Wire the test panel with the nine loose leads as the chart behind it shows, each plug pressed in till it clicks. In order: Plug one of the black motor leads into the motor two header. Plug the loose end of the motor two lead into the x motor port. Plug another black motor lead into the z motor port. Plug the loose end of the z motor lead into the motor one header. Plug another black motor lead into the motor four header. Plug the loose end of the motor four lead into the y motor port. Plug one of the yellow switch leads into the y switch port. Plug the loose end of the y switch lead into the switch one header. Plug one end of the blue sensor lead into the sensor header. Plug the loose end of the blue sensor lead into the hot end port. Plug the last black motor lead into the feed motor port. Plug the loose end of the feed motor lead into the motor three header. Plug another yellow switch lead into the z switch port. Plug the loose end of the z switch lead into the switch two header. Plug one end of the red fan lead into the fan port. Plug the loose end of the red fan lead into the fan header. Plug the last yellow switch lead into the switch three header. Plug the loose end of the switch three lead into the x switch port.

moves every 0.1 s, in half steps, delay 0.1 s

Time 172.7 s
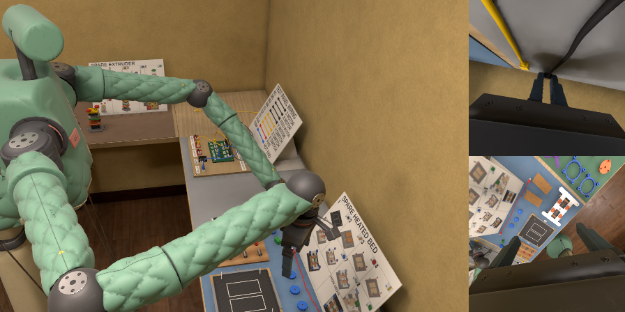C534 R539706441500600500451500413110e428665379 L589806610581557515483500598013e461700662

L431424529492458521500
L422426529488444528500
L423436531488438530500
L426442532483434531500
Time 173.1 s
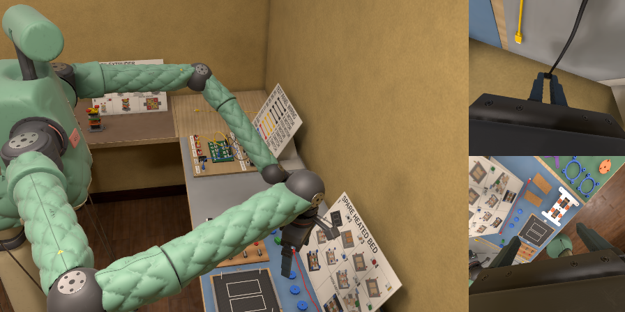C534 R539706440500600500451500413110e428665379 L575792615564569533453502588013e460686670

L430446532479432528500e502486499
L432452535475432524500e496496509
L434452534471430522500e493502516
L437458539469430518500e486512527
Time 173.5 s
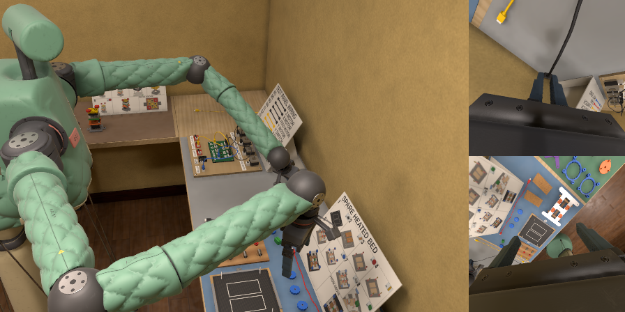C534 R539706441500600500451500413110e428665379 L561781622531585543417501556013e459680675

L444460542467430515500e479514535
L448464549467432510500
L448468554465430507500
L450476557464432502500
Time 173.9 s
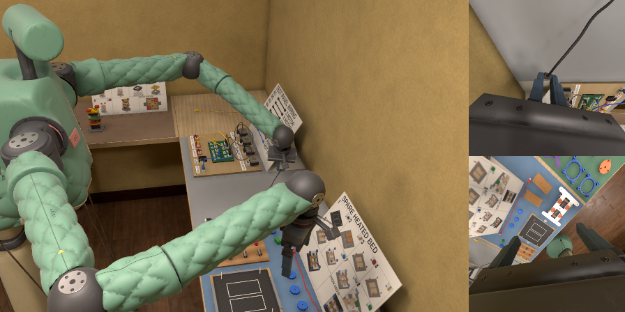C534 R539706441500600500451500413110e428665379 L550774631504595530401501510013e452680686

L453476562464430498500e447526571
L457480565465432492500e436518577
L457484569468432489500e428518579
L457488574469432486500
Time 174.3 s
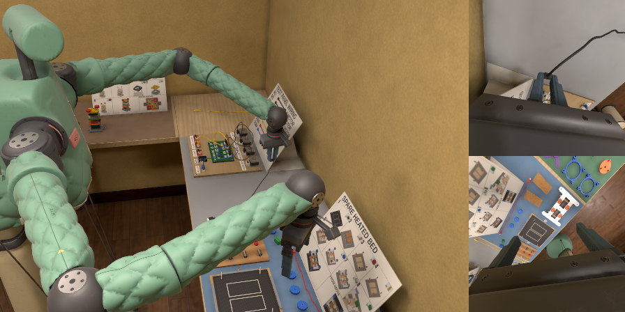C534 R539706441500600500451500413110e428665379 L541770643499600506408501461013e439683704

L460488574471432482500
L460492574475434477500
L458494575478434474500
L455496577480434470500e401510565
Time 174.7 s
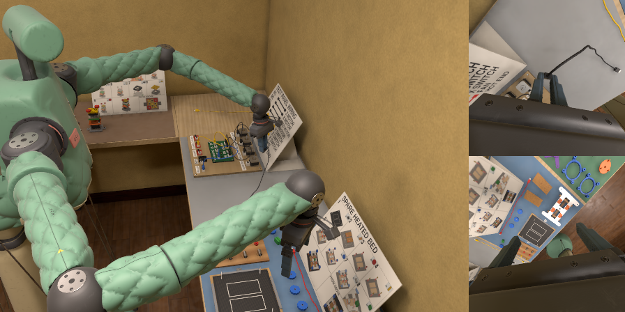C534 R539706441500600500451500413110e428665379 L533768659515598489437501422013e418687723

L452502577483436471500
L449512579487436470500
L450530576492438470500
L451556563496438470500
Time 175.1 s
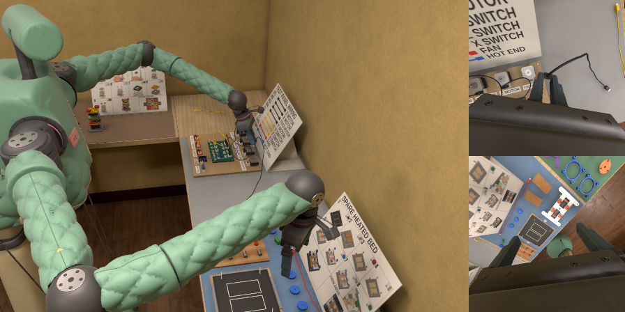C534 R539706441500600500451500413110e428665379 L523770675541591492480500402013e395688737

L457580546499444470500
L468594528500458477500
L481592516501476486500e500552488
L489578509501488495500e519536484
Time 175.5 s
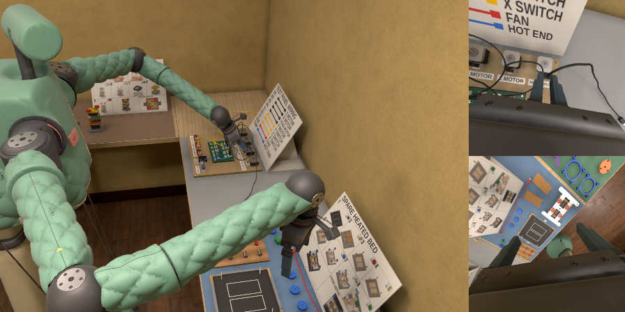C534 R539706441500600500451500413110e428665379 L516787683556582508515500401013e382698740

L495554503e520526486
L497526499
hold
hold
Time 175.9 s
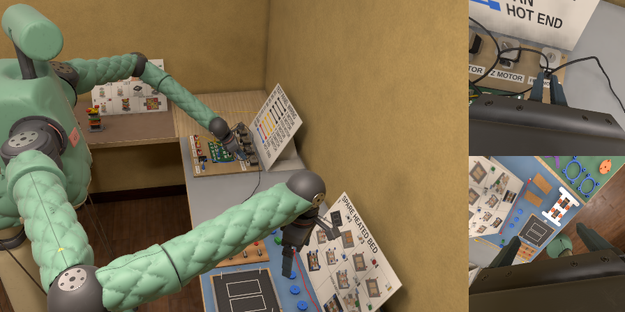C534 R539706441500600500451500413110e428665379 L515797684557581511518500402013e383703739

L497496502
hold
L501498502
L511504503
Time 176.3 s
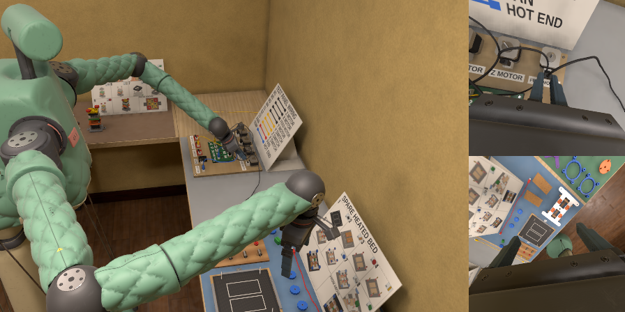C534 R539706441500600500451500413110e428665379 L515797684557581511518500402013e382703739

L521508504
L515512503
L505514501
L498514501499500498500
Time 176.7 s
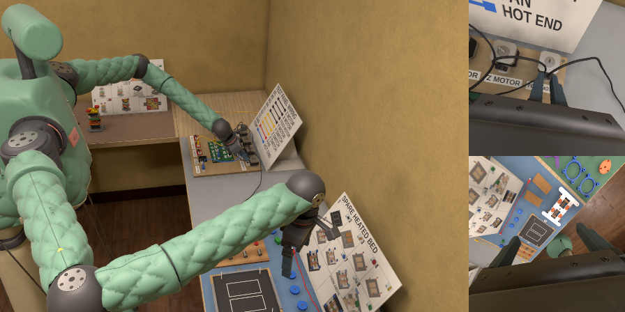C534 R539706441500600500451500413110e428665379 L518799684557582511518500402013e385704737

L497512502
L495510508
L496512509
L497514502
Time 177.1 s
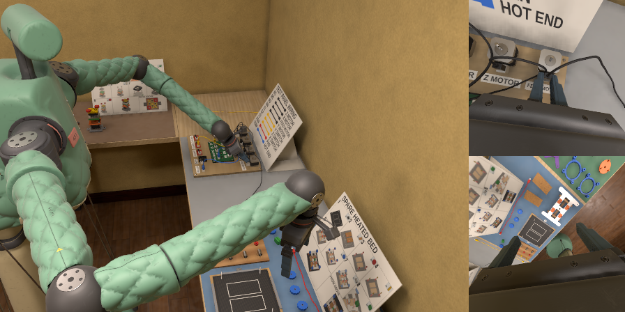C534 R539706440500600500451500413110e428665379 L518801684558581510517499402013e385706737

L499514494
L497516499
L495518508
L494520506
